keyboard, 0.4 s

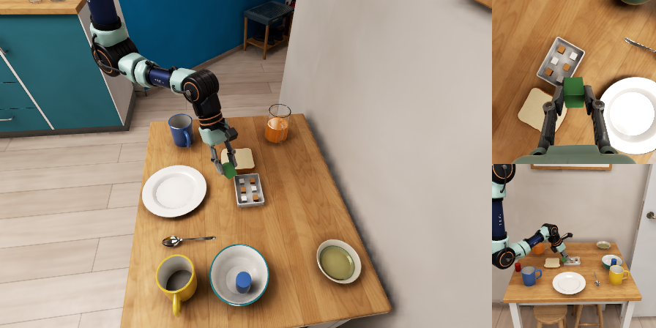R -31 576 491, 28 90 -34, -77 1 -64, 34. Camera 662, 3 76 65, 100 -5 0

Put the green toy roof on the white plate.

> a92 f1 s23 e7 x34
